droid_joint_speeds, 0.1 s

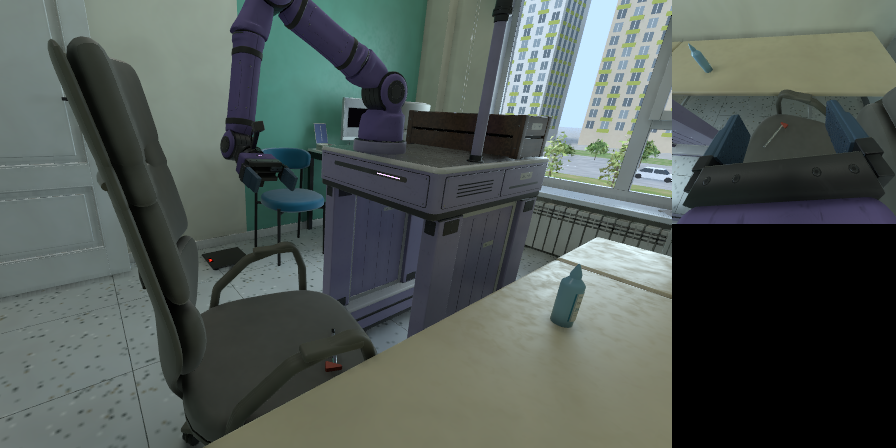R joints 6 56 8 113 77 65 7, 743 110 914, -10 93 -34, 99 14 9, 94. Camera 1093 815 1086, -58 -75 -33, -80 60 5

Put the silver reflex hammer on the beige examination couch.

[-0.08, 0.19, 0.09, 0.28, 0.79, -0.62, -0.63, 0.00]
